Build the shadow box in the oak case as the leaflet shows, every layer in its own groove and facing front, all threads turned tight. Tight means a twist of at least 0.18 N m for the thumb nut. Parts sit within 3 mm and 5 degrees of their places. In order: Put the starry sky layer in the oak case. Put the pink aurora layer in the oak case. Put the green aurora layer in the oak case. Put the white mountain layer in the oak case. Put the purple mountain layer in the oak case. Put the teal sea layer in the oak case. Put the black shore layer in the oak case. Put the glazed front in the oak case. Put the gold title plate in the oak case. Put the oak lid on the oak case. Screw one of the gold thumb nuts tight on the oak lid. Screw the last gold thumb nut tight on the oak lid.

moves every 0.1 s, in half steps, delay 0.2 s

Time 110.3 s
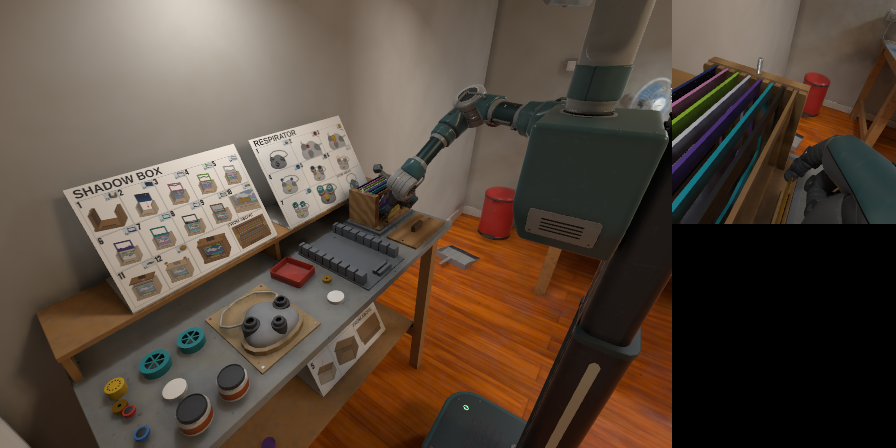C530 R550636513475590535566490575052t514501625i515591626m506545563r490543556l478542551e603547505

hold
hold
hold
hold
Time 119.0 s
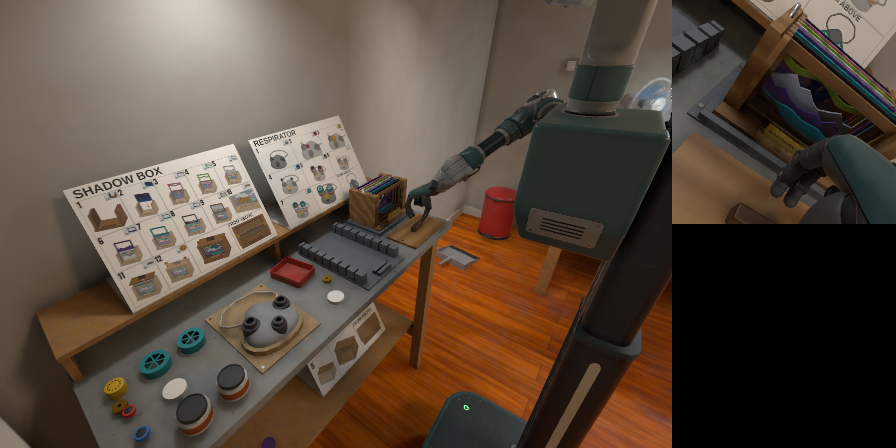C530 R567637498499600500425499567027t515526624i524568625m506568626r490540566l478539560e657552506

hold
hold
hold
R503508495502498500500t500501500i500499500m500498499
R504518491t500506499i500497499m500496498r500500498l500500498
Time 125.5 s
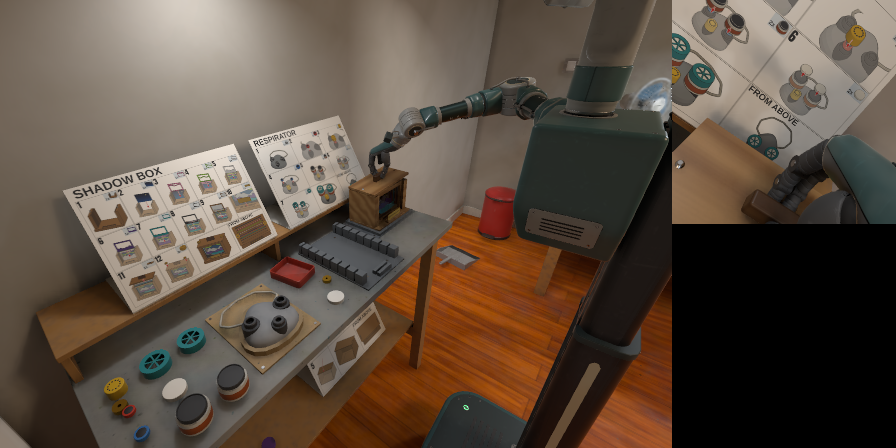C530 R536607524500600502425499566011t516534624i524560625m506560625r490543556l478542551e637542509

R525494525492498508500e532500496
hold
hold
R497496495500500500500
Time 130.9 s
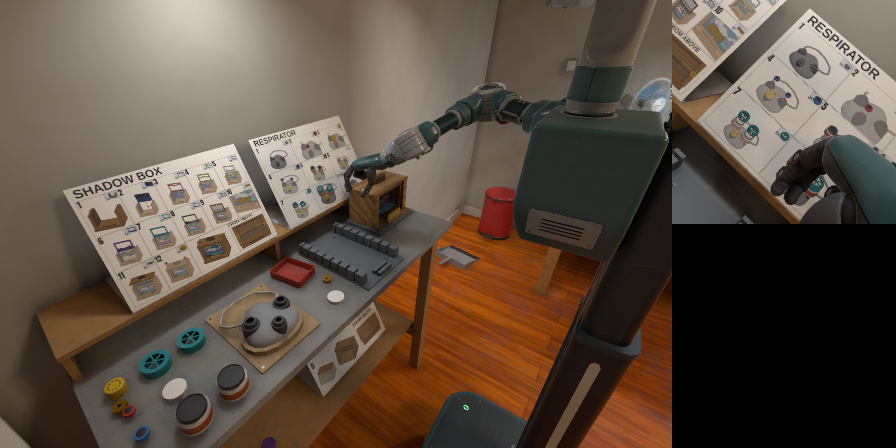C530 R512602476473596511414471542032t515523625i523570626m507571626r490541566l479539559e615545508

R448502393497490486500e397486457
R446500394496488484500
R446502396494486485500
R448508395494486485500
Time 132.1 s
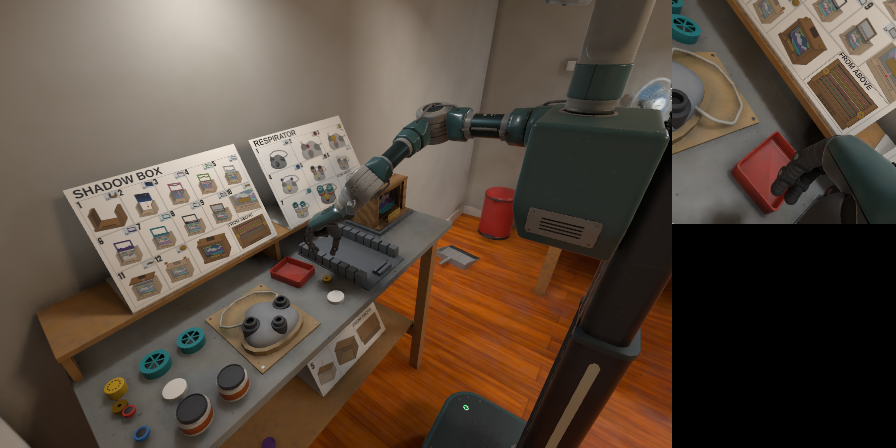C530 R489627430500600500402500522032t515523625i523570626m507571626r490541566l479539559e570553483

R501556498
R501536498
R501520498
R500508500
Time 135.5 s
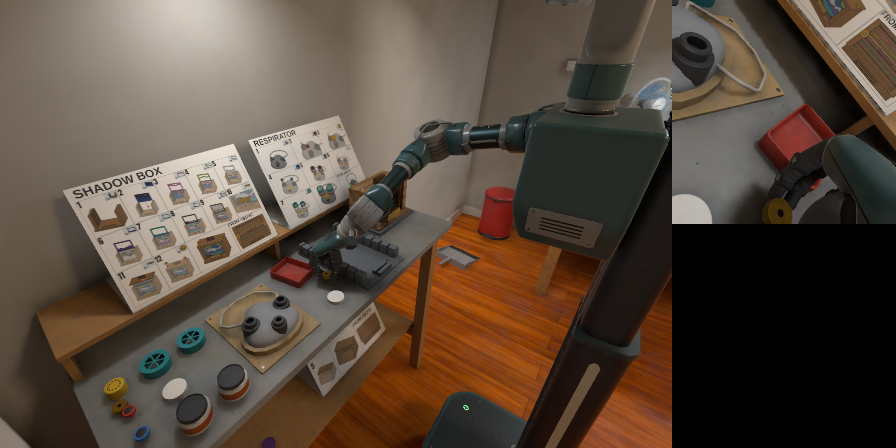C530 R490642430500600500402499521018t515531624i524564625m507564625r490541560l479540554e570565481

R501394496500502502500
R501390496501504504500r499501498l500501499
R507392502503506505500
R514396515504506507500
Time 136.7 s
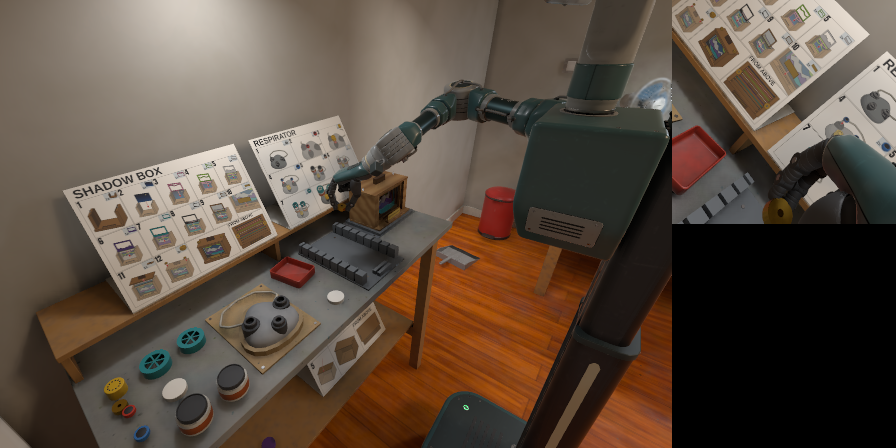C530 R504602455484598508407482531018t515531624i524564625m507564625r490542556l478541551e591541500

R556498594506508509500
R557498591506506507500
R555498592503506505500
R556498594501506504500
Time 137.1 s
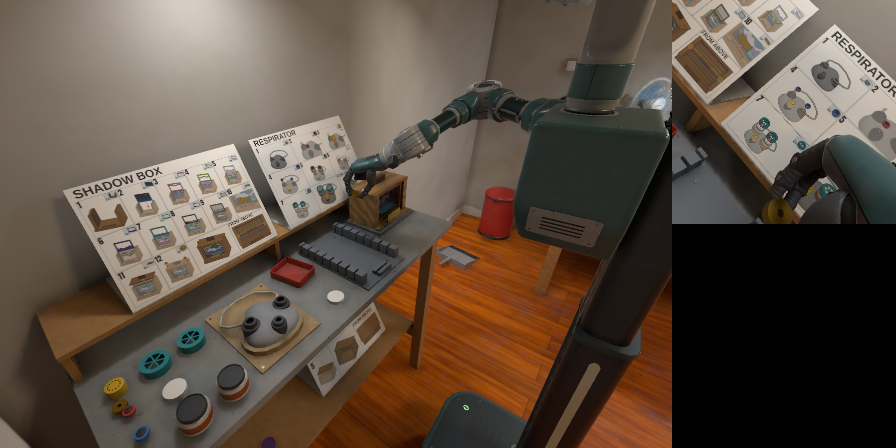C530 R515601475477597513410474535018t515531624i524564625m507564625r490542556l478541551e612543507

R554500594500506498500e591494503
R554500594496506493500e584486498
R551498593493508489500e571486495
R554498594491510488500e564488493
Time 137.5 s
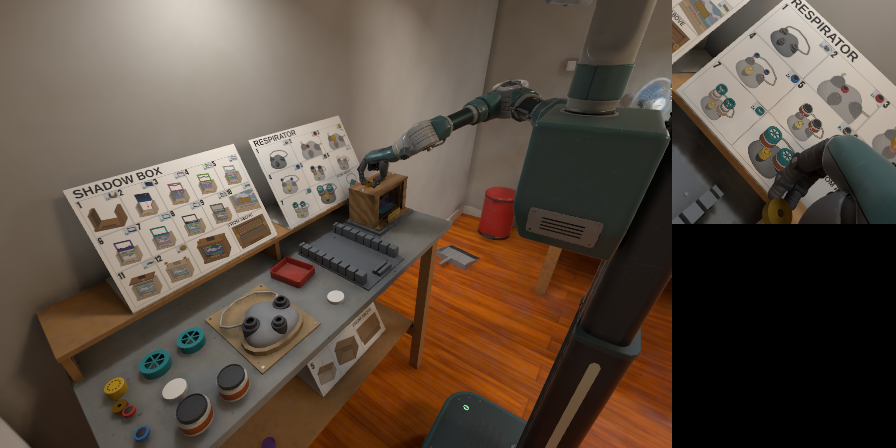C530 R526602494477596514412473539018t515531624i524564625m507564625r490542556l478541551e632544510

R552500595490512486500
R552500595490512486500
R551498593490512486500
R553500592490512486500
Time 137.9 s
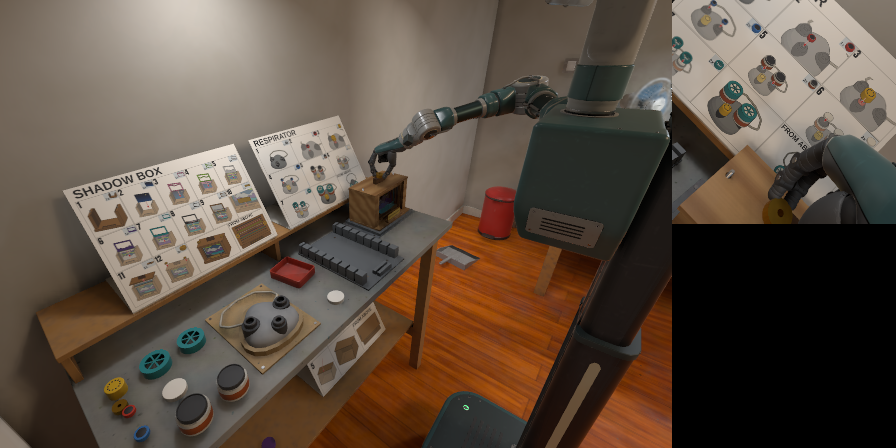C530 R537602514487599508413484547018t515531624i524564625m507564625r490542556l478541551e645541509

R550500589493510487500
R546500579493508489500
R538500565496506493500e508498498
R531502550497504495500e504498499
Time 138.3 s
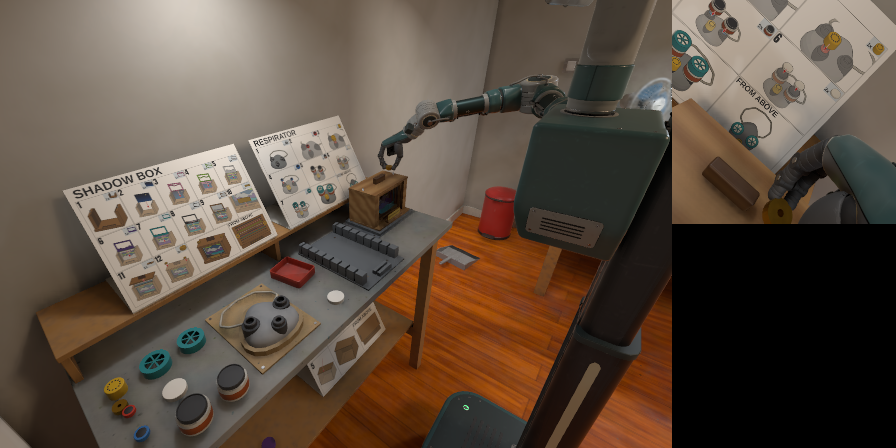C530 R547602533496600503416495553018t515531624i524564625m507564625r490542556l478541551e651541507

R521504534499502496500e500500500
R513504520e500502500
R506502507
hold
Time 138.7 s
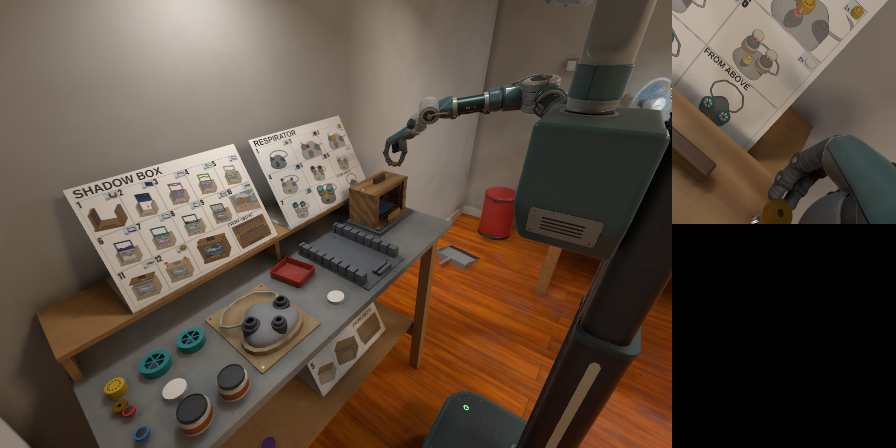C530 R553603543500600500417500555018t515531624i524564625m507564625r490542556l478541551e652540507

hold
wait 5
R495510489499500502500
R490522484499500504500
R493524487501500504500
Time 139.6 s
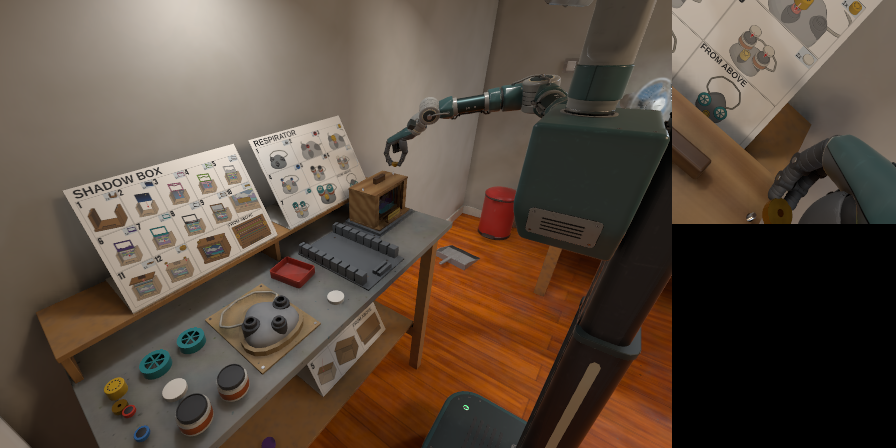C530 R553604544500600500417500556018t515531624i524564625m507564625r490542556l478541551e652541507

R496516493
R501506496
hold
R501498498
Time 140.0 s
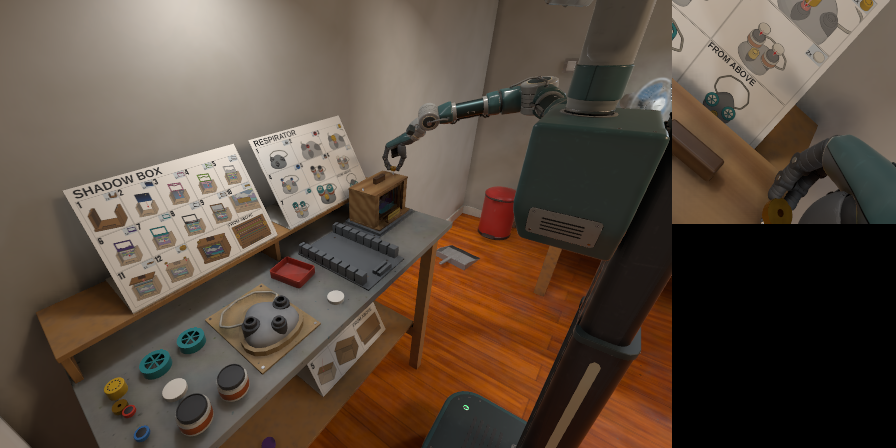C530 R552608542498600500417498556018t515531624i524564625m507564625r490542556l478541551e652542507

hold
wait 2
R499500496
R499502496
R499504496
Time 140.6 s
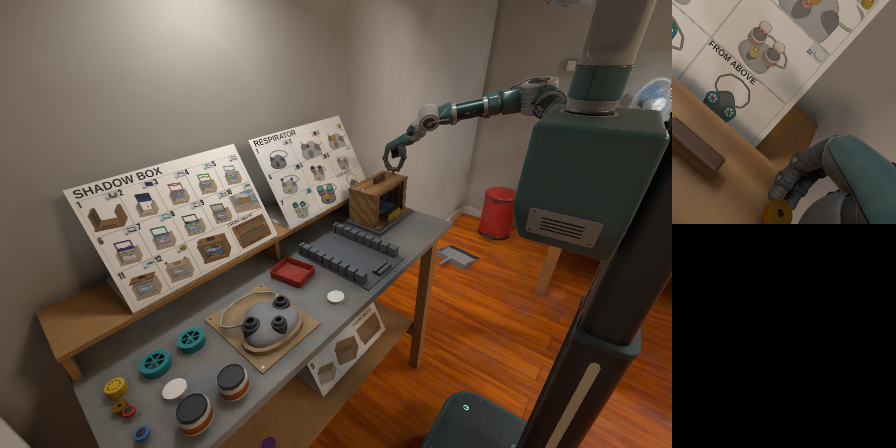C530 R552608542498600500417498556018t515531624i524564625m507564625r490542556l478541551e652542507

R501506496
R501508496t502512497i498491498r500501500l500500499
R501508498
R501506498
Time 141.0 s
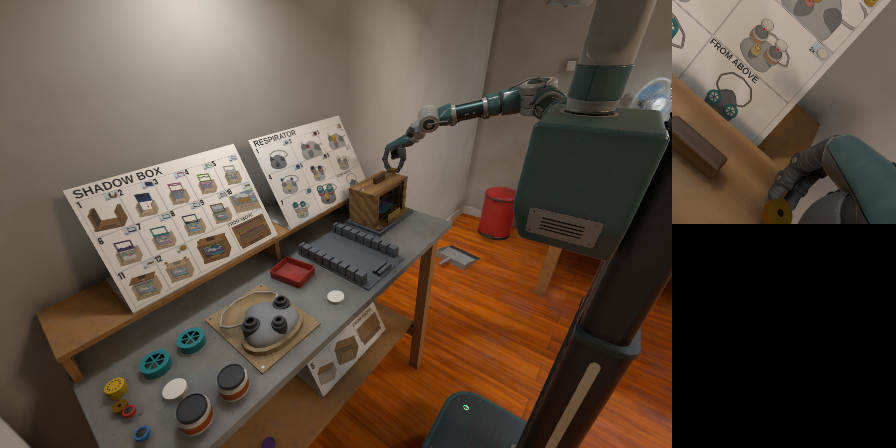C530 R552610542498600500417498555018t515531624i524564625m507564625r490542556l478541551e652542507

hold
R501498496
hold
hold
hold
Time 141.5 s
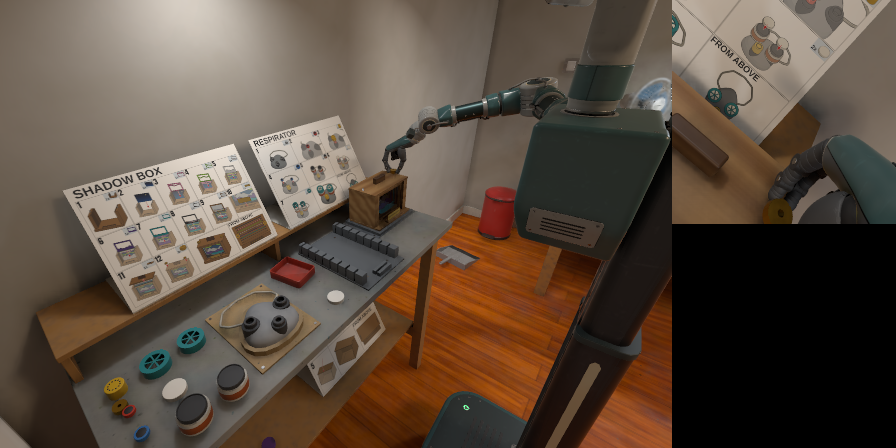C530 R552610542497600501417498555018t515530624i524563626m507564625r490543556l478541551e652543507

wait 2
R499498496500502498500
R497500497499506494500t502510498i499493498m500496499
R497500497499532494500t502508498i499494498m500497499
R499500494500562498500t502507498i499495498
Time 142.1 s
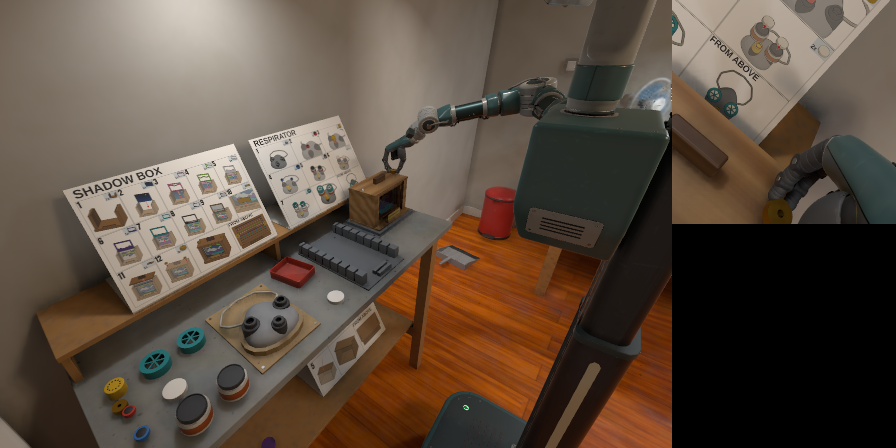C530 R552610542498600500417499556018t515530624i524563626m507564625r490543556l478541551e651542507

R499500494500586500500t502506499i499497499m500498500l501500501
R499500494498602500500m500498499r500500501
R499502494498612500500t502507499i499495499m500497499
R499502494500618500500
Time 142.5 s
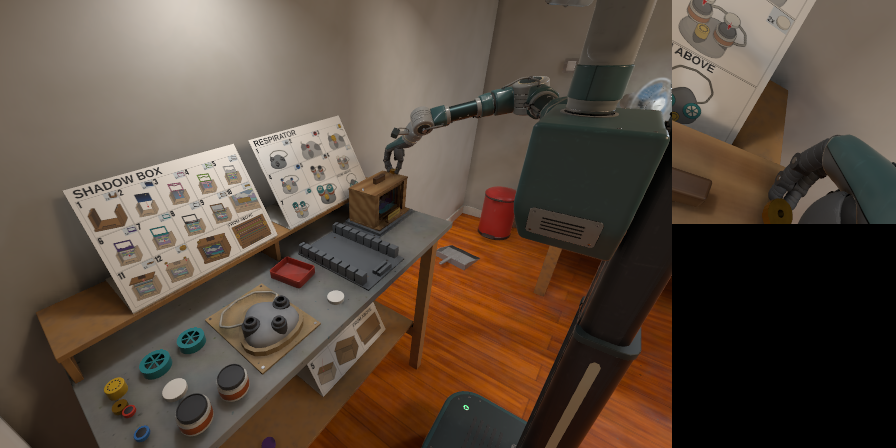C530 R552610542500600499450500587019t515530624i524564626m507565626r490543556l478541551e646542508

R499502494500618498500t502506498
R499502494498620499500t502505498i499496498m500498499
R501502494498620499500t502504499i499496499l500500501
R500502492498620499500t502506499i499496499m500497499r500499501
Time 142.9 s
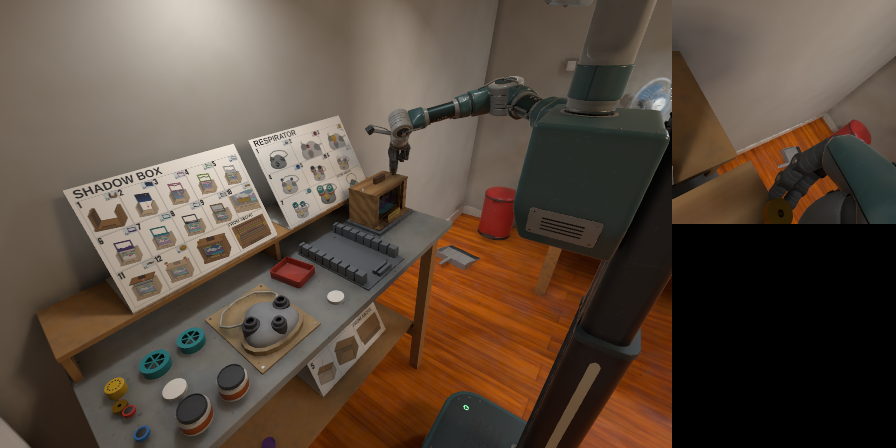C530 R552610542499600500529500596019t515530624i524564626m507565625r490543557l478541551e628541510

R500504492497618497500t502510498i499493499m499495499e395518476
R500506492497618497500t501512496i499492497m499494498r500500499e395504468
R500502492498616499500t500508498i499494498m500497499e401504464
R500502492498612500500t500501500i499499500m501500500r500501500e415522463
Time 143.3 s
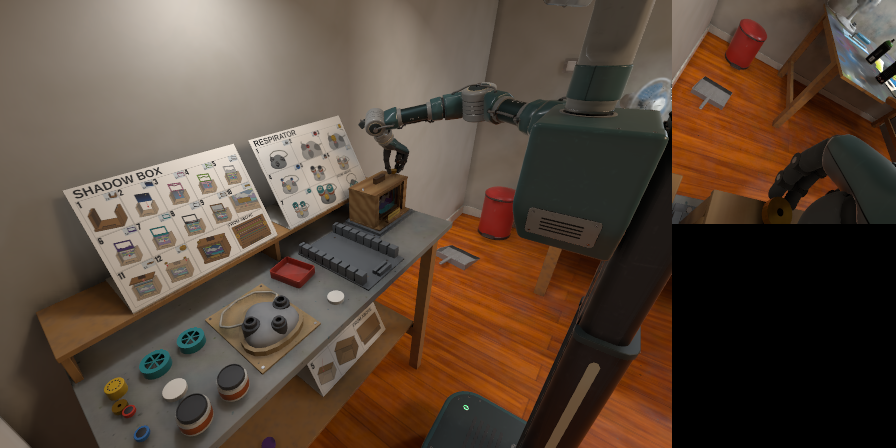C530 R551610542500600500591500543019t516531624i524564626m506564625r490542558l478541552e608544507

R502502491498602500500t500499500i500501500m501502500r500500501e421538463
R502502491498568500500t500498500i500502500m500503500
Rt500499500
R503500495500506500500m500501500
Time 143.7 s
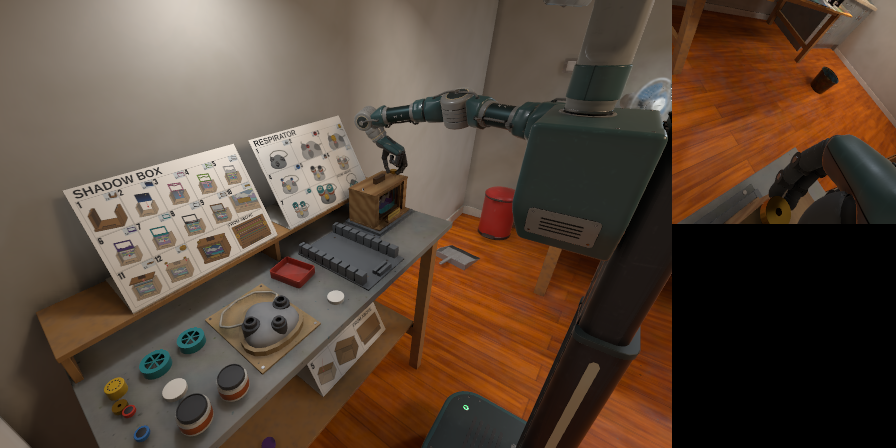C530 R551610542500600500595500470022t516528624i524566626m507565625r490543558l478541552e591547500

hold
hold
hold
hold
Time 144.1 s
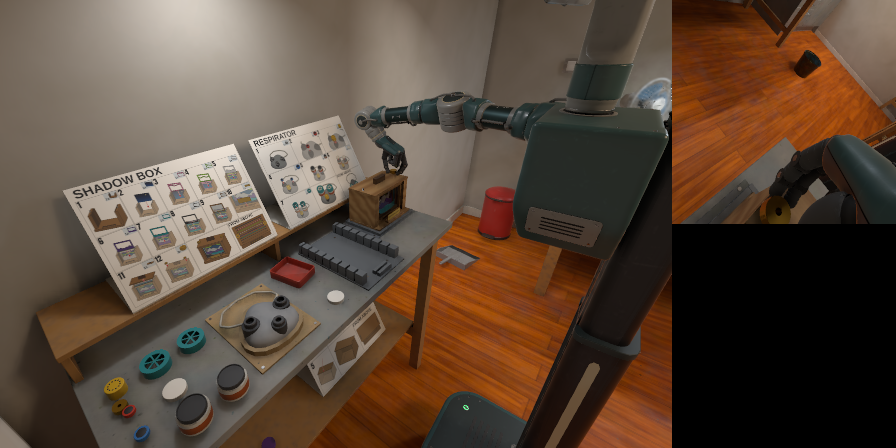C530 R551610542500600500593500464024t516527625i524567626m507567625r490542558l478541552e588549498

hold
R505498495
Rt500501499
hold
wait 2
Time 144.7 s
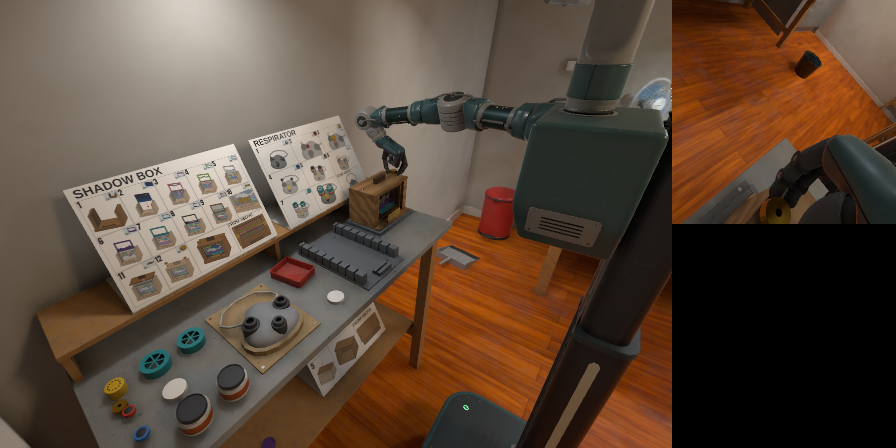C530 R551610542500600500593500464025t516527624i524567626m507567625r490542558l478541552e589549499

R503496495500458502500
R501494498502416501500t501502500e549456525
R503494497502390500500t500501500
R501494498502386500500i500501500
R499494496500382500500
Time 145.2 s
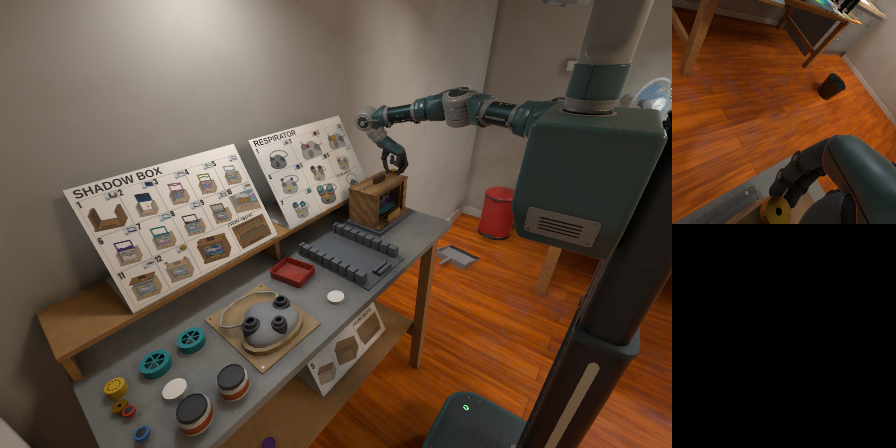C530 R552610542500600500600500491024t516528624i524567626m507567625r490542558l478541552e595544502

R499494496502382500500
R499496496502382500500t500500501r500500502l500500502e588468516
R499498496502384501500t499499500l500500503
R499500494500384502500t499499500i500499500m499500500l501498504e606502513
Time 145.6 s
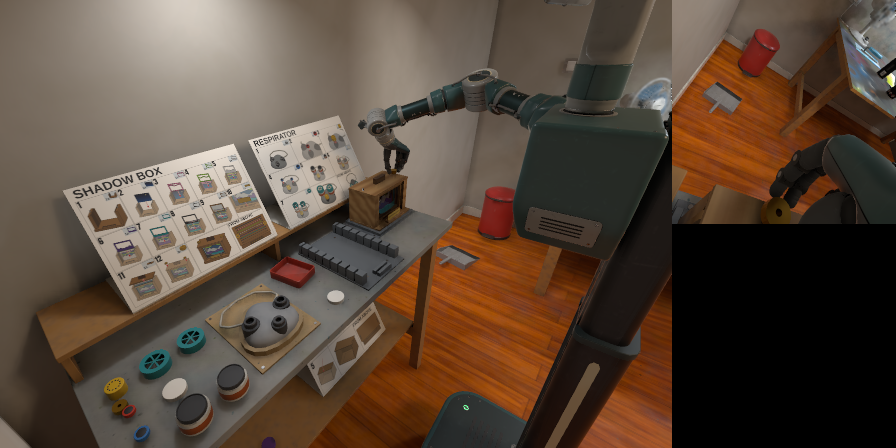C530 R552610542500600500574500567024t516528624i524568626m507567625r490542558l478541552e610535506

R501500496500382500500r500500502
R501498498502382500500l501499502
R501496498502384501500t500501500i500498500m500501500r500498506l500499503
R501498496500396502500m500500501r500498505
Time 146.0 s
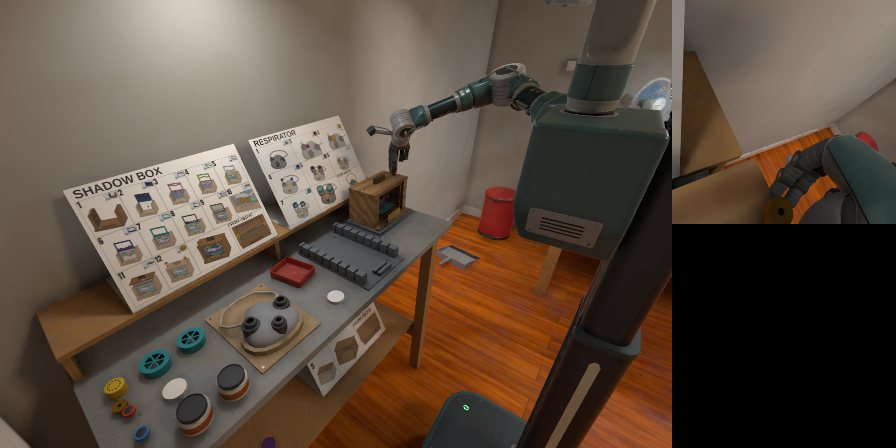C530 R552610542501600499501501600025t515527624i524567626m506567625r490542561l479540557e630534509

R500498498500410502500t500506499i499496499m500497499r500499502l500500501
R500498498500424502500t501511497i499493498m500494498r500500497l501501498
R500498498500472502500t501515496i499492498m500491497e514516499
R502498500499532502500i499494498r500500497l501501497e497520503
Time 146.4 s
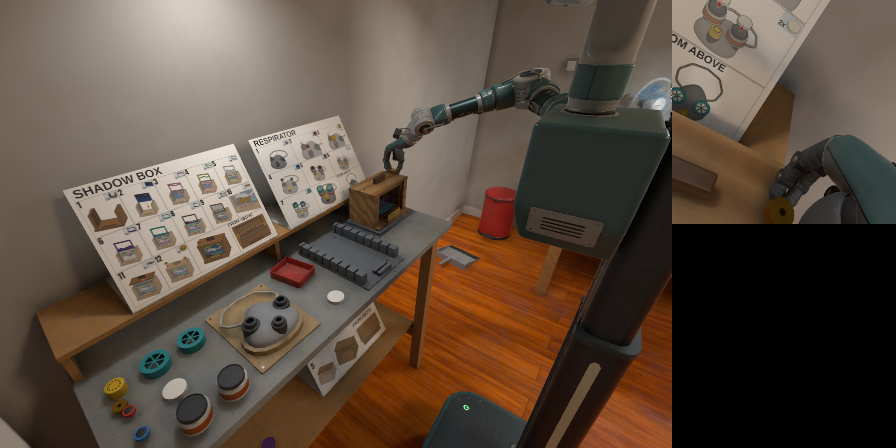C530 R552610541501600500433501574023t515529624i524566626m506568626r490540566l478539559e646537508

R500498498498572500500t500513496i499493498m500492497r500500497
R500498498498596500500t501513496m500491497l500500498
R500498498500610500500r500500497l500500498
R501498498500618500500l500500498
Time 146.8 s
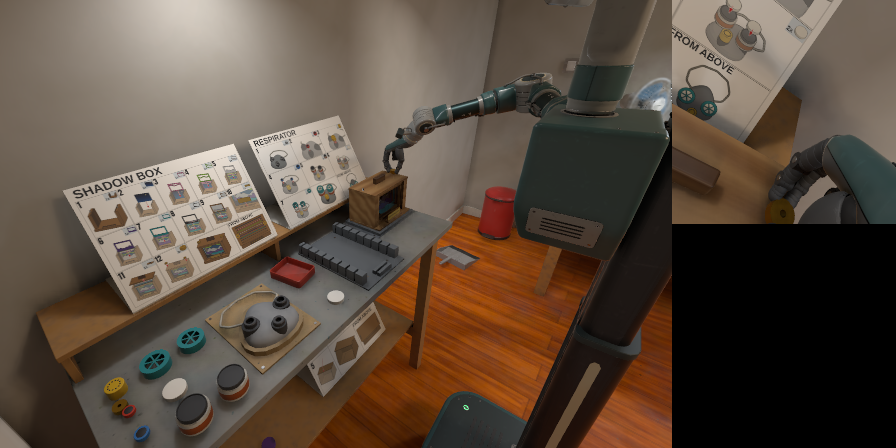C530 R552610541500600499439501579018t516532623i524563625m506566625r490541562l479540556e646540508

R501498498500620498500m499491497r500501497l500501498
R503498497500618498500e392500495
R503498497498618499500l500501498
R503498497498618499500r499501498
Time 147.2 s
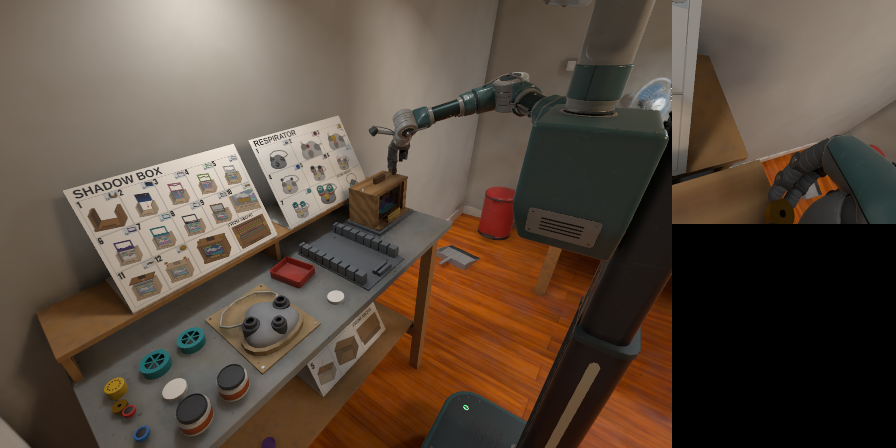C530 R551610542499600500514501599017t516532624i524563625m507566625r490541558l479540553e629539509

R505498495498618499500
R505498495500618498500e401524474
R505498495500618498500t499511497i499495499m500494498r500501500e404520468
R505498495498610499500t499504499i499498500m500498500
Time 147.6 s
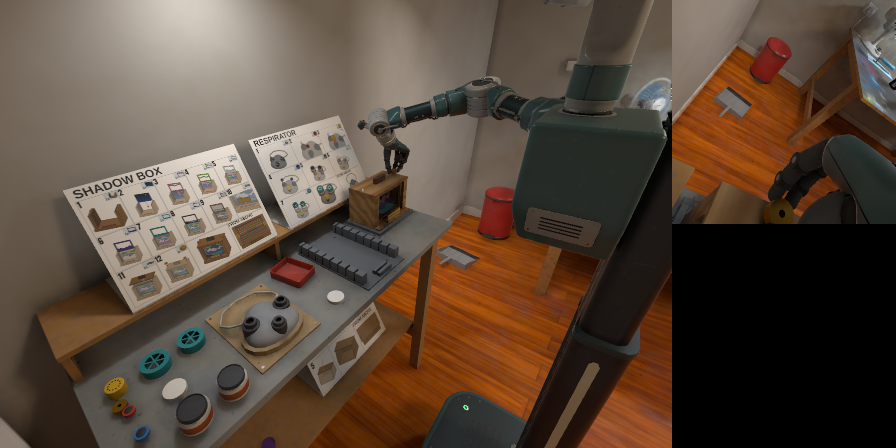C530 R551610543499600500582501557017t517531624i524563625m506565625r490542556l478541551e609541507

R505500495498602500500t499500500i500501500m500501500r500499500
R503498495498562500500t500499500i500501500m500502500r500499500
R501498496500492500500i500501500
R501498496502434501500m500501500e528452514
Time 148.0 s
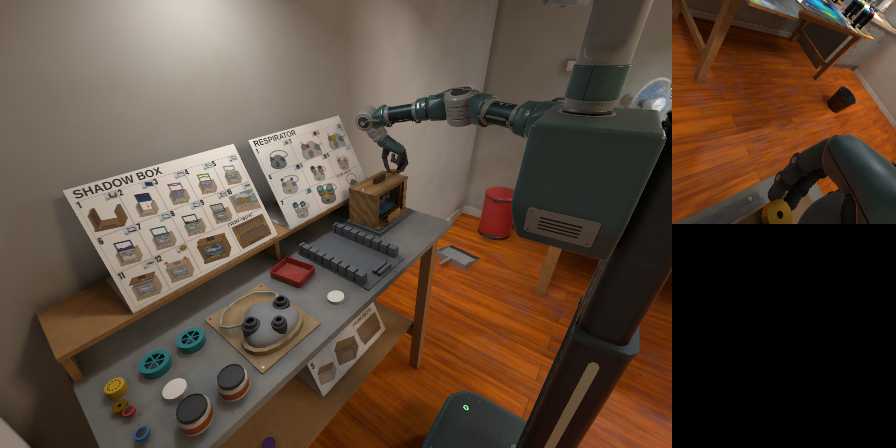C530 R552609543500600500598500482020t516529624i524564625m506565625r490542556l478541551e593547501

R503498495502404501500
R503498495502390501500i500499499m500499500
R499498494502384500500t500502499
R499498496502382500500
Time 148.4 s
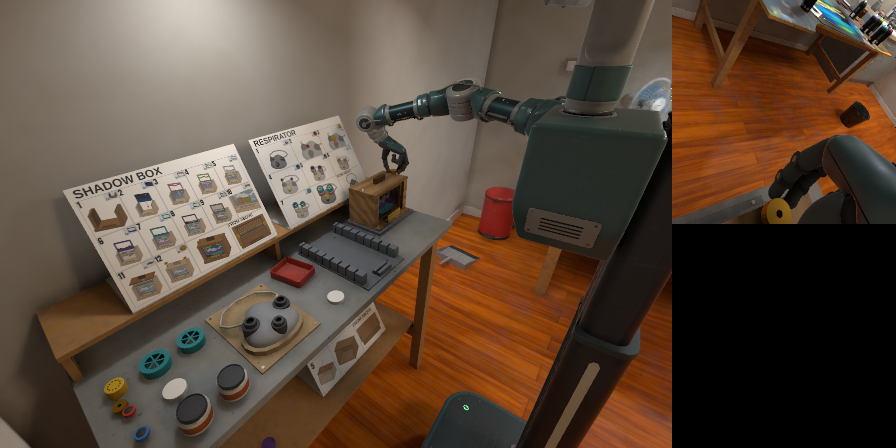C530 R552609543500600500599500511023t517528624i524565625m506567625r490542556l478541551e597540502

R499498496502382500500t499502499
R501498494500386502500e599496519
R501498494500420502500
R499498496500464502500i499498500
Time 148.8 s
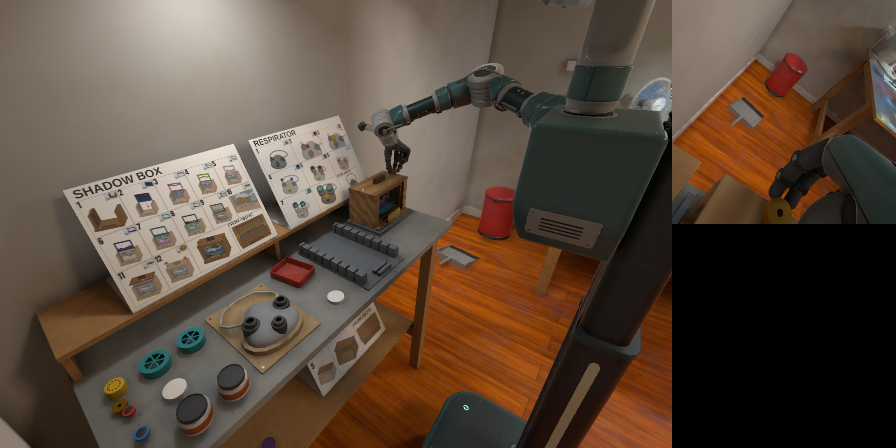C530 R552610542501600500559500581021t517529623i525566625m506566625r490542556l478541551e614532506

hold
hold
R500498498502456500500
R502498500502408500500t501500500i500497499
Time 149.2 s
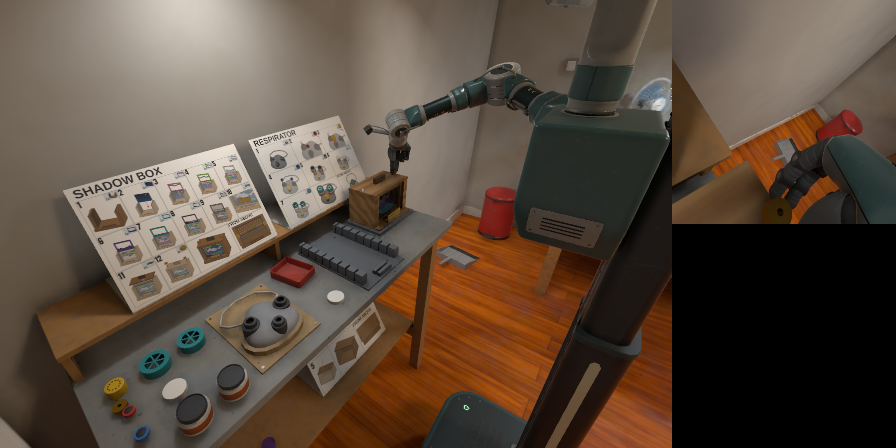C530 R552610542500600500526500596021t516530623i524566625m506566625r490542556l478541551e623533508

R505498497500384500500e610526502
R505496497500384502500t498496501i500499500r500499510l501498508
R501498498502398501500t498501500i499500500m500498499
R499498496502412501500t499508498i499496499m500495498r500500505l500499504
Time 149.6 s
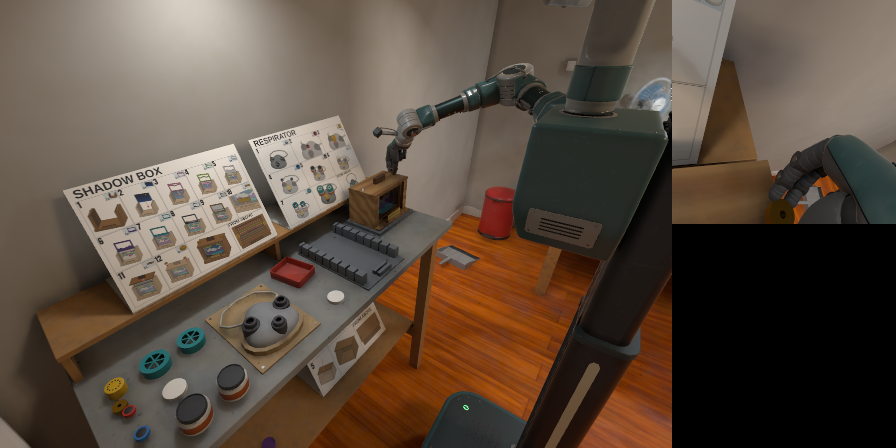C530 R552610542501600499476501597021t517529623i524564625m506567625r490542556l478541551e636534509

R499498496500430502500t501515496i499493498m500492497r500500497l500500498
R500498498499484502500r500500497e516526500
R500496498499544502500t500508498i499496499m500495498r500500497l501501498
R500498498500582500500t500509498r500500497l501501498
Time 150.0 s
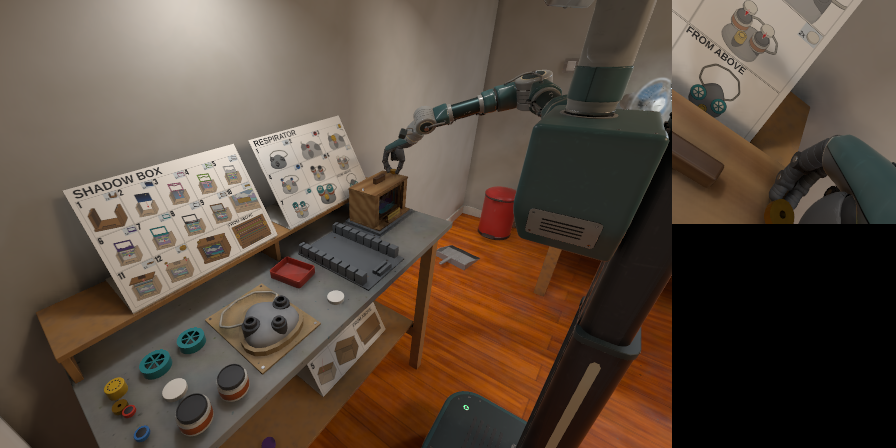C530 R552610542501600500423501564019t516531623i524563625m506565625r490541563l478539557e648538508

R500496498500600500500l501501498
R502496500500612500500t502511497i499496499m500494498r500501497l500500498
R502498500500618500500t502512497i499495499m500493498r500501497l500500498
R501498498500620498500t502513496i499494498m500492497l500500498
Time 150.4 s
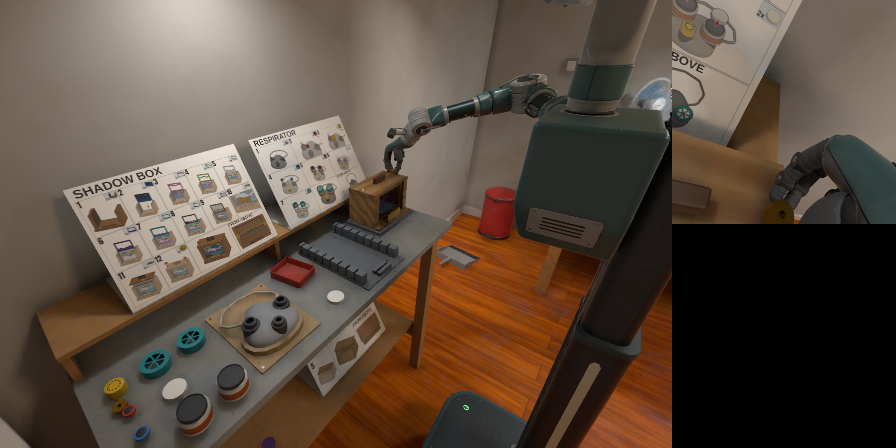C530 R551610542500600499459501591019t514531624i524563625m506565625r490540560l479540554e642540509

R501498498500620498500r500501498l500501498
R501498498500620498500t502515496i499493498m499491497
R503498497500618498500r500501499l500501499
R503498497498618499500e398518477
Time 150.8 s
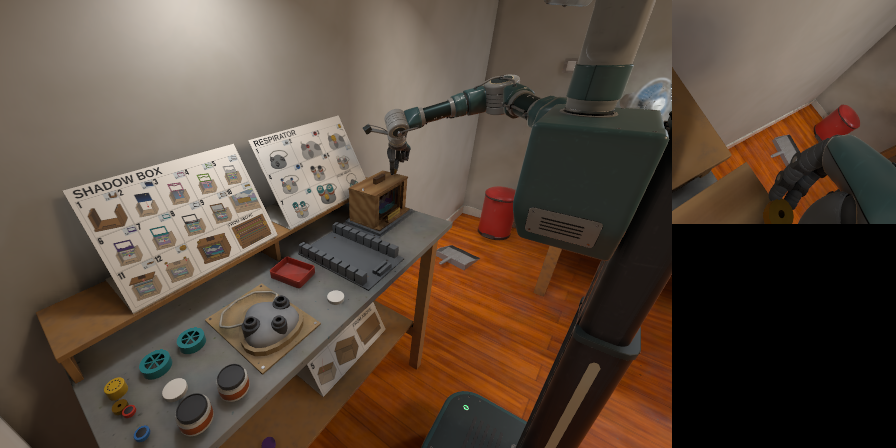C530 R551610542499600500539501592018t515531624i524563625m507565625r490541557l479541552e623540509

R503498495498618499500e400506469
R503498495498614499500t500510497i499495499m500496499
R503496495500604498500t500503500i500499500m500499500
R505500495498596499500t500499500i500501500m500501500e421534463
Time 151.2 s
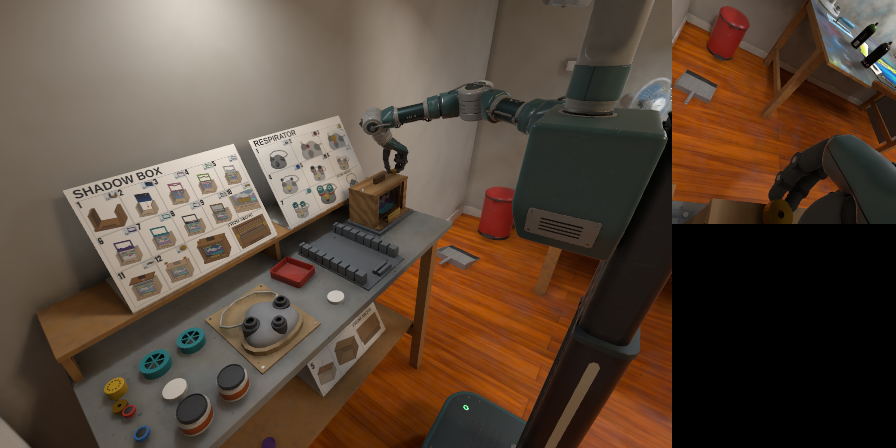C530 R552610543500600500595500532018t517530624i524563625m506563624r490542556l478542551e603543505

R503498495500546500500t500499500i500502500m500502500
R500496498502476501500e500474500
R501498496502424501500
R503496495502400501500
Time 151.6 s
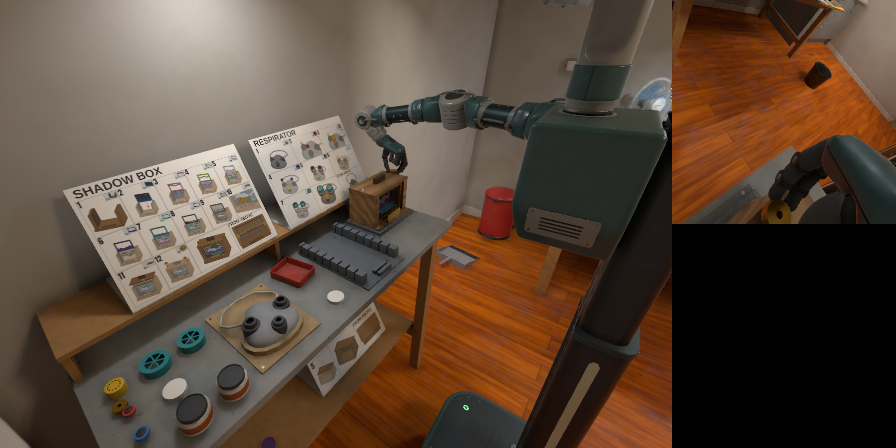C530 R552609543500600499596500472022t516528624i524565625m506565625r490542556l478542551e590547499

R501498496502388500500i500499500
R499498496502384500500
R499498496502382500500t499501499
R499498496500382502500
